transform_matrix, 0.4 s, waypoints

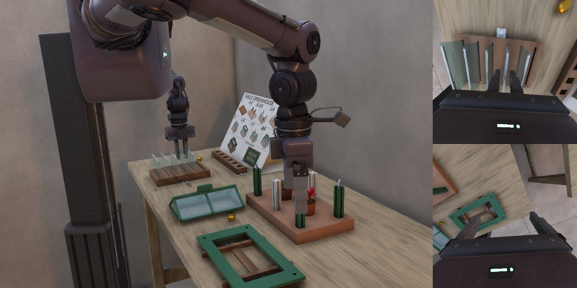R 407 -295 1082, 0 0 -100, 4 -100 0, 110. L 72 511 927, 0 0 -100, 91 41 0, 20. Base. Camera 308 -1023 1391, -6 96 -27, 100 4 -7
right matrix: 0.999 0.043 0.005 0.407 0.043 -0.999 0.002 -0.295 0.005 -0.002 -1.000 1.082; gripper: 0.110
left matrix: -0.410 0.912 -0.002 0.072 0.912 0.410 0.001 0.511 0.002 -0.002 -1.000 0.927; gripper: 0.020
base: 0.000 0.000 0.000

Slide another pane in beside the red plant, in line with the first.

right matrix: 0.999 0.043 0.006 0.407 0.043 -0.999 0.003 -0.295 0.006 -0.003 -1.000 1.082
left matrix: -0.410 0.912 -0.002 0.073 0.912 0.410 0.001 0.510 0.002 -0.002 -1.000 0.927; gripper: 0.000
